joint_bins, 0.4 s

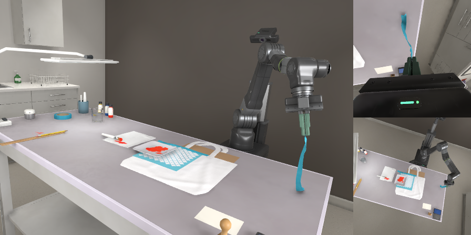R joints -43 34 57 3 68 33, 569 393 245, 23 27 -93, -18 96 23, 1. Torso joints 453. Camera 1458 490 450, -79 -57 -23, -59 80 7

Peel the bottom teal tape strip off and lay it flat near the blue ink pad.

122 118 136 124 124 161 0 128
